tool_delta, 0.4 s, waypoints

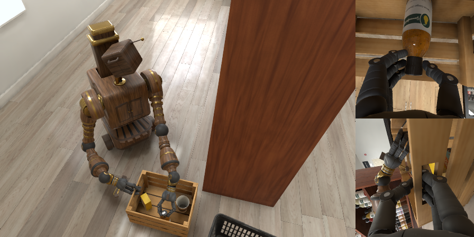R -267 1514 752, 92 33 -21, -32 95 8, 0, tips 0 -7 143, 23 2 146, 0 8 147, -23 4 146. L -85 1546 608, -24 62 -75, 95 0 -31, 31, tips 0 24 145, 23 -23 146, 0 -25 146, -23 -19 146. Camera 1715, 0 74 68, 100 0 0

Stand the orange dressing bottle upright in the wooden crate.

R500500500t500502500i500500500m500496499r500499500 L500500500500500500506t500504500i500496500m500496500r500496500
